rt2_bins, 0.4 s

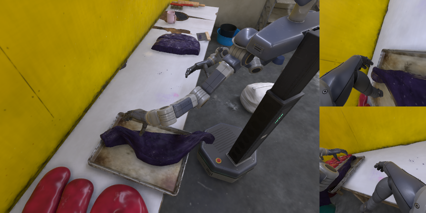R 233 329 147, -61 60 -53, 67 74 7, 96, tips 16 -20 118, 21 114 120, 4 114 121, -13 115 117, -28 112 97. L 70 806 148, 7 46 -88, -97 -18 -17, 85, tips 15 3 125, 21 -96 125, 4 -97 125, -12 -98 122, -28 -98 106. Camera -431 915 872, 59 -29 -76, -45 -90 -1

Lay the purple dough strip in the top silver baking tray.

0 188 116 143 122 125 158 0 128 128 128 128 128 128 128 128 128 128 128 128 128 128 128 115 106 152 120 107 180 28 128 128 128 128 128 128 128 128 128 128 128 128 128 128 128
